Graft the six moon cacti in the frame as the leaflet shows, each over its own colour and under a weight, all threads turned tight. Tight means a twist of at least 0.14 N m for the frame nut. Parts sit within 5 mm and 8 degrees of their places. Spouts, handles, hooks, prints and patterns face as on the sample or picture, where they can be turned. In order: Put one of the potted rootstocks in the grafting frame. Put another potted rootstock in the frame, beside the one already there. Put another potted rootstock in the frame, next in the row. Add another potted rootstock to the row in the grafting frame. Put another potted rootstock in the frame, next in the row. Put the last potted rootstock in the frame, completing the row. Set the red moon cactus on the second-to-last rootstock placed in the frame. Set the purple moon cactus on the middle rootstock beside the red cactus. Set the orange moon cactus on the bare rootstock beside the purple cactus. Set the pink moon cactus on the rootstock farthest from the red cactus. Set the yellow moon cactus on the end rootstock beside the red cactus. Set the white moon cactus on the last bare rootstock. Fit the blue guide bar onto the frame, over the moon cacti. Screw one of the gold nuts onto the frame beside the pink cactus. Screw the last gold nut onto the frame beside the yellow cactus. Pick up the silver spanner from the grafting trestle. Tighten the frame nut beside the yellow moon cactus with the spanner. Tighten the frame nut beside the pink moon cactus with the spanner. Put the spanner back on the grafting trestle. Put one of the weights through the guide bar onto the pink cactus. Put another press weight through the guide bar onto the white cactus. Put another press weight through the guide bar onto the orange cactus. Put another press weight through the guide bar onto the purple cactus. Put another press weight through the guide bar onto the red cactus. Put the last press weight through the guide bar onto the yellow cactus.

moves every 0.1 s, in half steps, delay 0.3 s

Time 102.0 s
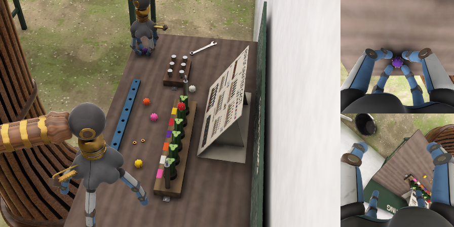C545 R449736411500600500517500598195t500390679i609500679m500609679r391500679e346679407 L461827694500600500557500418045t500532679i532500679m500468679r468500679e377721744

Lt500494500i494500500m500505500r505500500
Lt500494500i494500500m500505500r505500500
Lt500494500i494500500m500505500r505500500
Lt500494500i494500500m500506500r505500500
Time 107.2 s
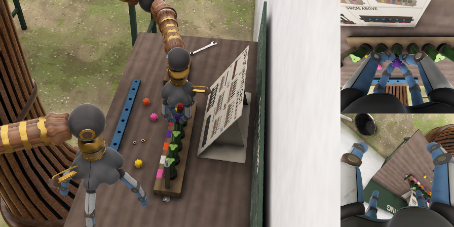C545 R449737411500600500517500598195t500390679i609500679m500609679r391500679e345679407 L501795541500600500557500418025t500521679i521500679m500476679r477499678e474724643

hold
hold
L497500503t500496498i494500497m500506498r505500498
L497498503t500499499i498500499m500502499r502500499
Lt500501500i501500500m500499500r499500500
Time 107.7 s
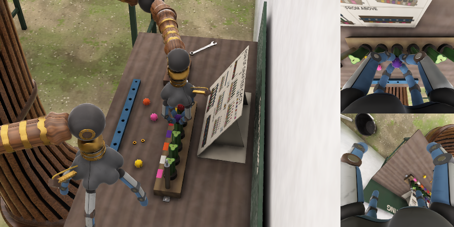C545 R449737411500600500517500598195t500390679i609500679m500609679r391500679e345679407 L501796541500600500557500418025t500521679i522500679m500476679r477499678e474724643

Lt500501500i501500500m500499500r499500500
Lt500502500i502500500m500498500r498500500
Lt500502500i502500500m500498500r497500500
Lt500507500i506500500m500494500r494500500
Lm500496500r495500500
Lr498500500
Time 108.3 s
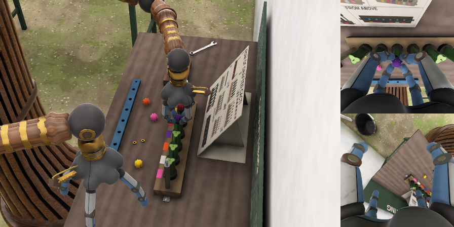C545 R449737411500600500517500598195t500390679i609500679m500609679r391500679e345679407 L501796541500600500557500418029t500523679i524500679m500475679r475499679e474724643

L497494503i503500500r499500501
L497480503t500503500i504500500m500498500r498500501
L497464506r498501500
L492450514m500498500
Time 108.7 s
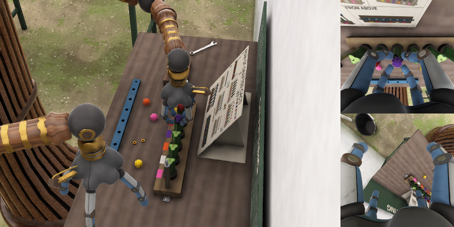C545 R449737411500600500517500598195t500390679i609500679m500609679r391500679e345679407 L501796541500600500557500418040t500529679i529500679m500470679r470499679e474724643

L482448527
L467468552r499500500e496502545
L455496573
L450520585
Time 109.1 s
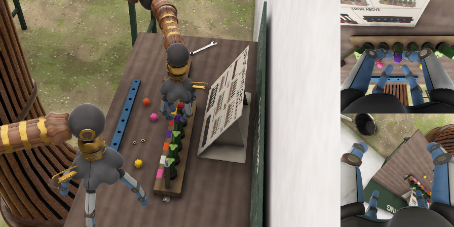C545 R449737411500600500517500598195t500390679i609500679m500609679r391500679e345679407 L501790542500600500557500418044t500532679i532500679m500468679r469500679e475721644

L448532586
L447544582
L451548578
L451550578
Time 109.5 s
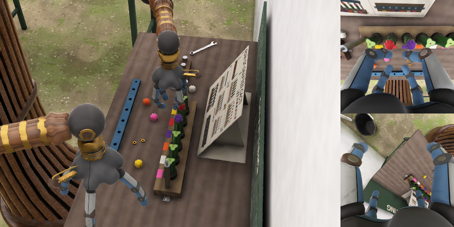C545 R449736411500600500517500598195t500390679i609500679m500609679r391500679e345679407 L491788559500600499557499418045t500532679i533500679m500468679r468500679e471725664

L451550578e455536570
L451550578
L453550579
L454550575
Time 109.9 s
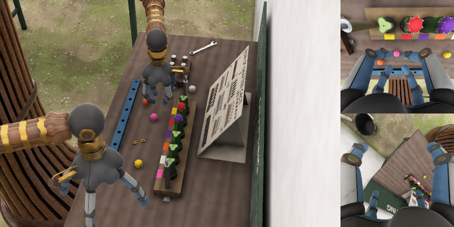C545 R449737411500600500517500598195t500390679i609500679m500609679r391500679e345679407 L481798573500600500557499418045t500532679i533500679m500468679r468500679e464730677

L457550569
L469540553
L480528533
L491514516
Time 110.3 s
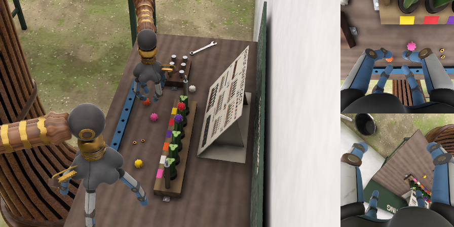C545 R449737411500600500517500598195t500390679i609500679m500609679r391500679e345679407 L471809590500600499557499418045t500532679i533500679m500468679r468500679e453737693

L496504504
hold
hold
L499520504
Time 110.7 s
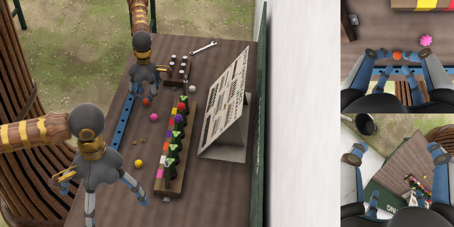C545 R449737411500600500517500598195t500390679i609500679m500609679r391500679e345679407 L466816598500600500557500418045t500532679i533500679m500468679r468500679e446738700

L499542504e490522493
L499548501e488526492
L499542501e493520493
L499526501
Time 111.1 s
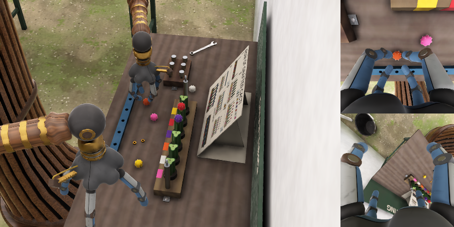C545 R449737411500600500517500598195t500390679i609500679m500609679r391500679e345679407 L466818598500600500557500418045t500532679i533500679m500468679r468500679e446739700

hold
hold
L499498504t500497500i496500500m500503500r503500500
Lt500494500i494500500m500505500r505500500
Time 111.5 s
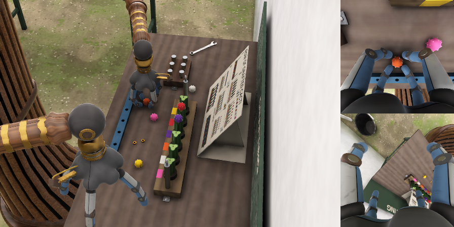C545 R449737411500600500517500598195t500390679i609500679m500609679r391500679e345679407 L466827598499600500557500418045t500532679i533500679m500468679r468500679e444743699

Li494500500m500505500r505500500
Lt500494500i493500500m500506500r505500500
Lt500494500i494500500m500506500r505500500
Lt500494500i493500500m500506500r505500500
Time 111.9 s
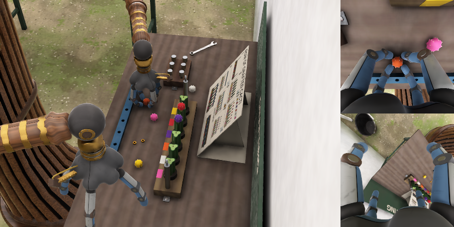C545 R449737411500600500517500598195t500390679i609500679m500609679r391500679e345679407 L466827598500600500557500418036t500527679i528500680m500472679r472500679e444743699

Lt500494500i493500499m500506500r506500500
Lt500499499i498500499m500501499r503500500
Lt500496497i494500496m500507496r505500497
Lt500493496i490500495m500510495r508500495
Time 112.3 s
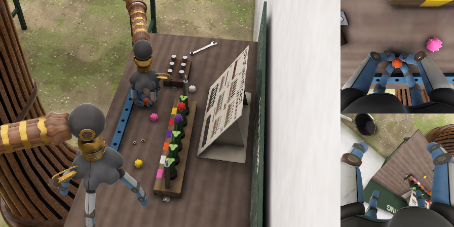C545 R449737411500600500517500598195t500390679i609500679m500609679r391500679e345679407 L466827598500600500557500418027t500522680i523500680m500476680r476500679e444743699

hold
Lt500494497i491500496m500509496
hold
hold
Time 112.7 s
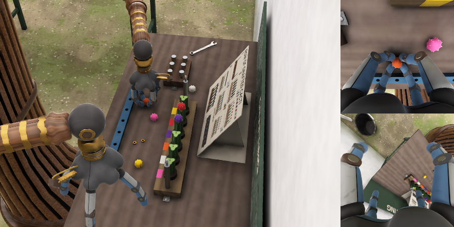C545 R449737411500600500517500598195t500390679i609500679m500609679r391500679e345679407 L466827598500600500557500418025t500522679i522500679m500477679r477500679e444743699

L501480496
L505460486
L515446461
L525438439
L535438423
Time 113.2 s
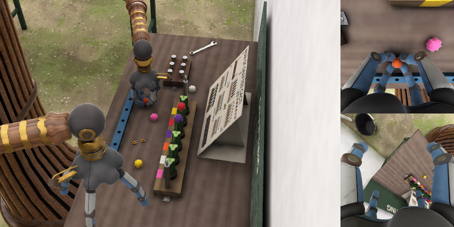C545 R449737411500600500517500598195t500390679i609500679m500609679r391500679e345679407 L466825598500600500557500418025t500521679i522500680m500477679r477500679e445743699

L536444416e556486415
L536448413e551486411
L536448416e549478411
L536446416e546472411
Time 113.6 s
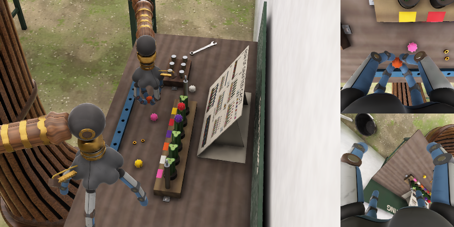C545 R449737411500600500517500598195t500390679i609500679m500609679r391500679e346679407 L472812585500600500557500418025t500521679i522500680m500477679r477500679e455738688

L536446416e542470410
L536446416
L537448414
L539452413
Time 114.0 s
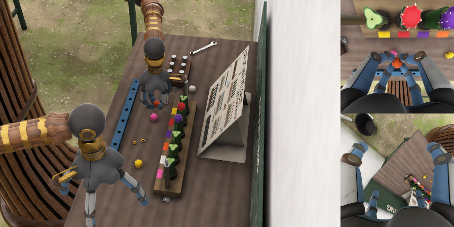C545 R449737411500600500517500598195t500390679i609500679m500609679r391500679e345679407 L480801566499600501557501418025t500521679i522500680m500477679r477500679e466734669

L537460411
L539478410
L537496411
L529510431
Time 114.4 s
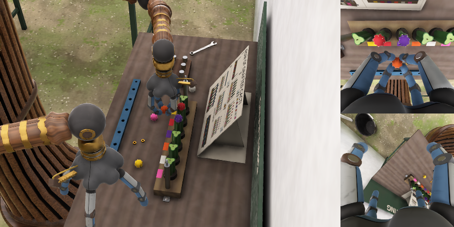C545 R449737411500600500517500598195t500390679i609500679m500609679r391500679e345679407 L489790546499600501557501418025t500521679i522500680m500477679r477500679e473726649

L520514458
L509510484
hold
hold
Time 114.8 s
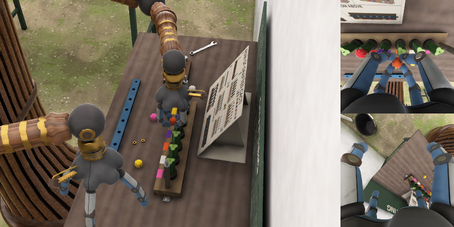C545 R449737411500600500517500598195t500390679i609500679m500609679r391500679e345679407 L497788527498600501557502418025t500521679i522500680m500477679r477500679e475720629

hold
L499514501
L499528501e493520490
L499528501
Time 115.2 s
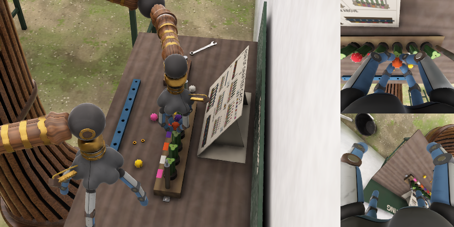C545 R449736411500600500517500598195t500390679i609500679m500609679r391500679e345679407 L499790525499600500557500418025t500521679i522500680m500477679r477500679e475720627

L497520503
L497514503
L497512503
L497510503
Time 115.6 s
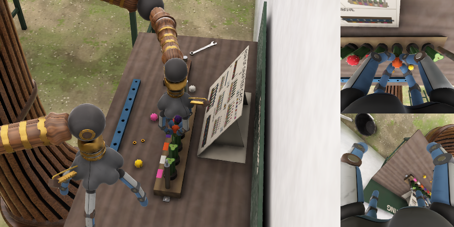C545 R449737411500600500517500598195t500390679i609500679m500609679r391500679e345679407 L499794524499600500557500418025t500521679i522500680m500477679r477500679e474723626

hold
hold
L497506503
Lt500496499i493500497m501507497r505499498
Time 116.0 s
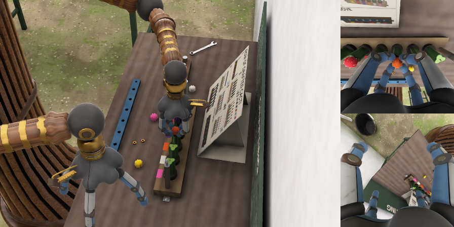C545 R449737411500600500517500598195t500390679i609500679m500609679r391500679e345679407 L499796524500600500557500418025t500521679i521500679m500477679r477500679e474724626

L497502503t500499499i498500499m500502499r502500499
L497500503t500501500i501500500m500499500r499500500
Li501500500m500499500r499500500
Lt500502500i502500500m500498500r498500500
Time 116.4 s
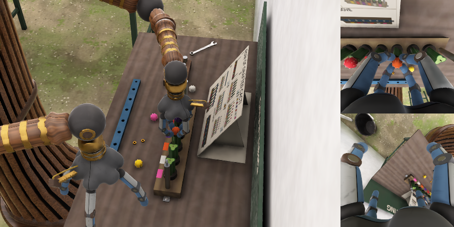C545 R449737411500600500517500598195t500390679i609500679m500609679r391500679e345679407 L499796524500600500557500418025t500522679i521500679m500477679r477500679e474724626

L497498503t500502500i502500500m500498500r497500500
Lt500506500i507500500m500494500r494500500
Lr495500500
L497498503i505500499r497500500
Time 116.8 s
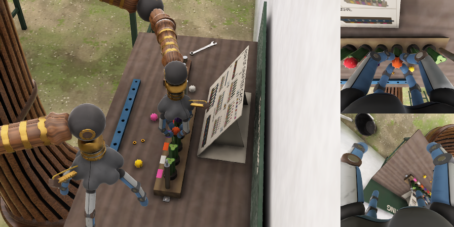C545 R449737411500600500517500598195t500390679i609500679m500609679r391500679e345679407 L499797524500600500557500418029t500524679i524500680m500475679r475500679e474724626

L497496503i502500499m500499499
L497480503t500503500i503500500m500498500r498500500
L497462506m500498500
L491450519500498500500m500498500r498500500
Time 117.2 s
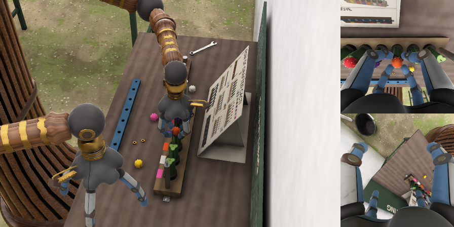C545 R449737411500600500517500598195t500390679i609500679m500609679r391500679e345679407 L499797525500600500557500418040t500529679i530500679m500470679r470500679e474724626

L483450536
L472470562500498500500
L460494583500496500500
L456514593501494501500e488532582
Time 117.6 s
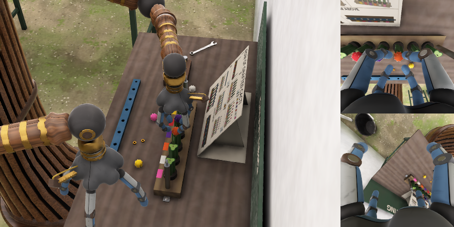C545 R449737411500600500517500598195t500390679i609500679m500609679r391500679e345679407 L497788527500600500558500419044t500532679i532500679m500468679r468500679e475721628

L456528593e481540581
L457544586501496501500
L461556579501496501500
L464566573501496501500
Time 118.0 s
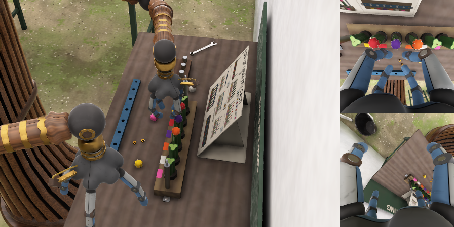C545 R449736411500600500517500598195t500390679i609500679m500609679r391500679e345679407 L489788544501600500560499420044t500532679i532500679m500468679r468500679e474724645

L465570572500496503500
L466572567500496503500
L471568563
L477554547500498500500
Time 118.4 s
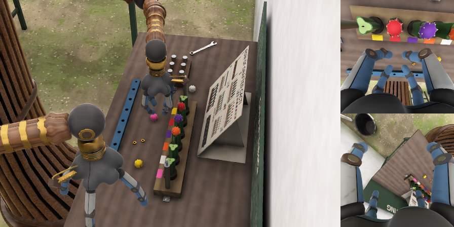C545 R449737411500600500517500598195t500390679i609500679m500609679r391500679e345679407 L481801561500600500563500422045t500532679i532500679m500468679r468500679e468733663

L485536530e479522519
L492518514e490514502
L496506504
hold
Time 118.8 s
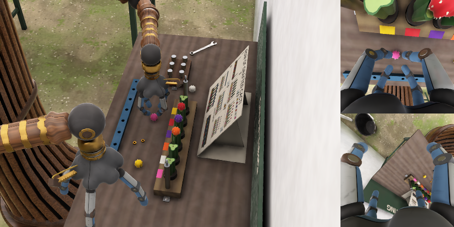C545 R449736411500600500517500598195t500390679i609500679m500609679r391500679e345679407 L476814573500600499564500423045t500532679i532500679m500468679r468500679e460740675

hold
L500520503
L500542503
L500548503
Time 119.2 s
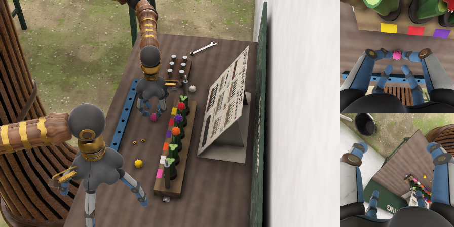C545 R449737411500600500517500598195t500390679i609500679m500609679r391500679e345679407 L475816573500600500564500423045t500532679i532500679m500468679r468500679e458742677

L497540503
L497522503
L497506503501500499500
hold
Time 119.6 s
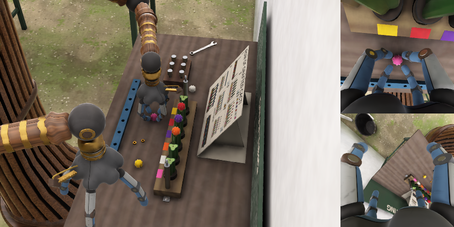C545 R449737411500600500517500598195t500390679i609500679m500609679r391500679e345679407 L475825574499600500564500423045t500532679i532500679m500468679r468500679e457745676

L499498501500500500500t500496500i496500500m500503500r503500500
Lt500494500i494500500m500505500r505500500
Lt500494500m500505500
Lt500494500i494500500m500505500r505500500
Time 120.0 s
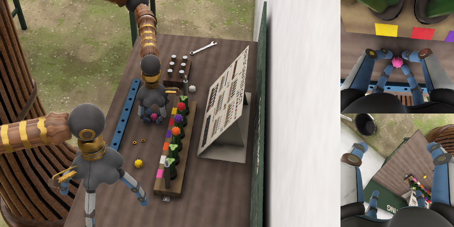C545 R449737411500600500517500598195t500390679i609500679m500609679r391500679e345679407 L475827574500600500564500423044t500532679i532500679m500468679r468500679e456746676

Lt500494500i494500500m500505500r505500500
Lt500494500i494500500m500505500r505500500
Li493500500m500503500r505500500
Lt500498499i496500498m500503499r502500499
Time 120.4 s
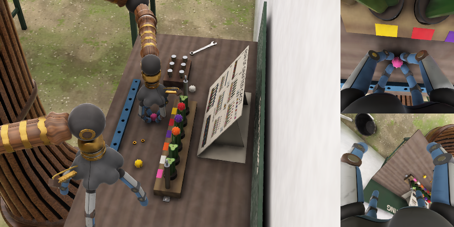C545 R449737411500600500517500598195t500390679i609500679m500609679r391500679e345679407 L475827574500600500564501423031t500524679i525500680m500474679r473500679e456746676

Lt500495497i492500496m500508496r506500497
Lt500493496i491500494m500510495r508500495
hold
Lt500494497
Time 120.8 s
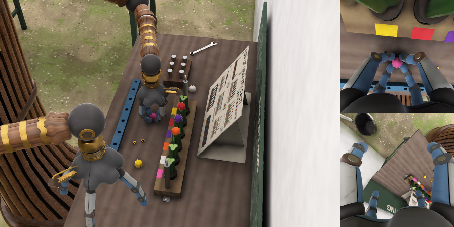C545 R449737411500600500517500598195t500390679i609500679m500609679r391500679e345679407 L475826574500600500564500423027t500522680i523500680m500475680r476500680e456746676

hold
Li492499496
hold
L499496501
L497480494
L495462482
L489452451e523492453
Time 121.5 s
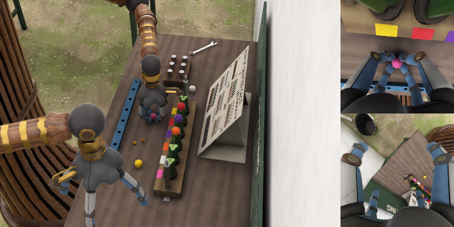C545 R449737411500600500517500598195t500390679i609500679m500609679r391500679e345679407 L475826574500600500564501423026t500521679i522500679m500476679r477500678e456746676

L484448421e531494424
L483452404e534490406
L490456397e531486397
L497458395
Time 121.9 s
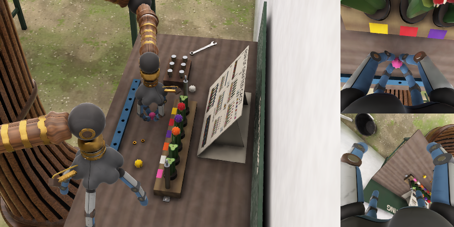C545 R449736411500600500517500598195t500390679i609500679m500609679r391500679e345679407 L474818566500600500564500423026t500521679i522500679m500476679r477500678e459744671

L502458400
L510458399
L516458399
L523458400
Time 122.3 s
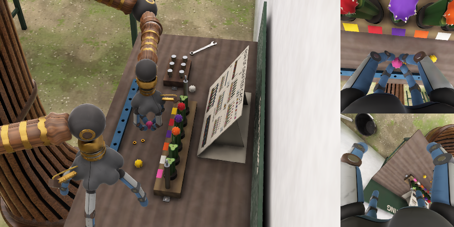C545 R449737411500600500517500598195t500390679i609500679m500609679r391500679e345679407 L473808540499600501564501423026t500521679i522500679m500476679r477500678e468739644

L529458403
L537458406
L543458408
L549460411e488460400
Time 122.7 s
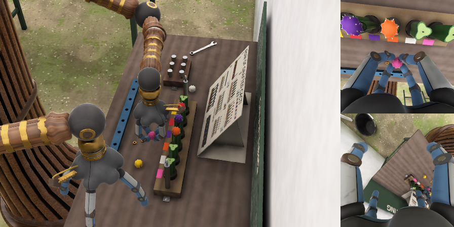C545 R449737411500600500517500598195t500390679i609500679m500609679r391500679e345679407 L477800520499600501564502424026t500521679i522500679m500476679r477500678e470733627

L550464418
L542476438
L533488460
L518496484
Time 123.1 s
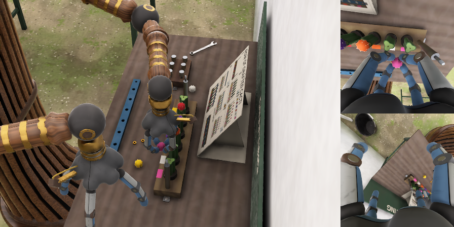C545 R449737411500600500517500598195t500390679i609500679m500609679r391500679e345679407 L488791497498600501564502424026t500521679i522500679m500476679r477500678e468721599

L506498500m499509495r507501497
hold
hold
hold
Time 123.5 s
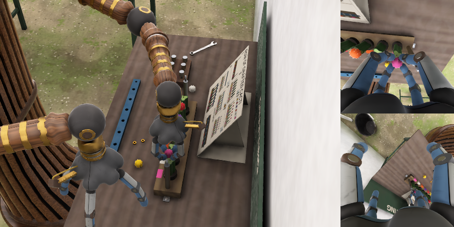C545 R449737411500600500517500598195t500390679i609500679m500609679r391500679e345679407 L492789491499600501564501424026t500521679i522500679m500476679r477500678e467718592

hold
L497514503
L499528504
L499528504
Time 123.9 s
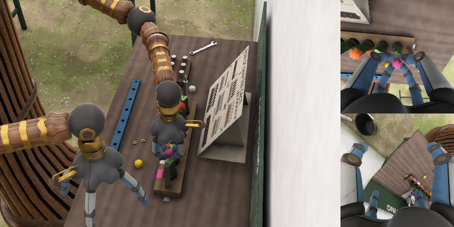C545 R449737411500600500517500598195t500390679i609500679m500609679r391500679e345679407 L493789491500600500564501423026t500521679i522500679m500476679r476500679e467718593

L499518501
L497514503
L497512503
L499510504
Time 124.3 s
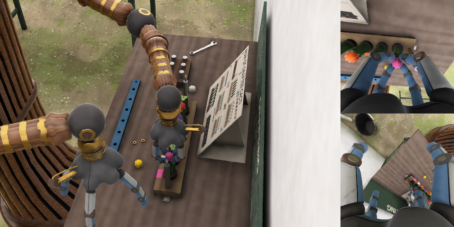C545 R449737411500600500517500598195t500390679i609500679m500609679r391500679e345679407 L493795491499600500564501423026t500521679i522500679m500476679r476500679e466720592

L499510504
hold
hold
L497504503t500496498i494499498m499506498r505500498
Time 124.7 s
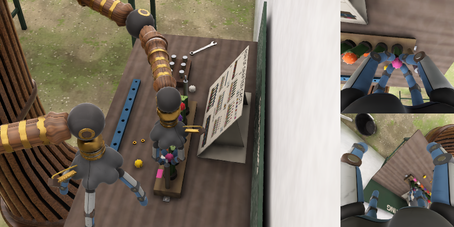C545 R449736411500600500517500598195t500390679i609500679m500609679r391500679e345679407 L493796491500600500564500423025t500521679i522500679m500476678r477500678e466721592

L496500504t500499499i498500499m500502499r502500499
Lt500501500i501500500m500499500r499500500
L496500504t500501500r499500500
Lt500502500i502500500m500498500r498500500
